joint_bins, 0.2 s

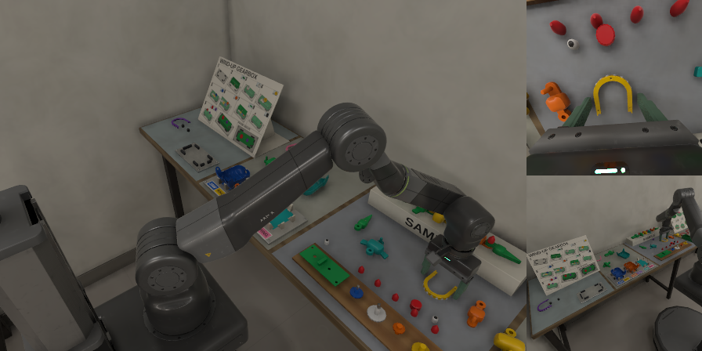R joints 23 66 54 0 60 159, 641 -323 18, 0 0 -100, 4 100 0, 83. Torso joints 442. Base. Camera -70 -513 815, 47 64 -61, 80 -61 -1

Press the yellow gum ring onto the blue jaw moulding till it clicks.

128 129 127 128 128 128 193 128 128 128 128
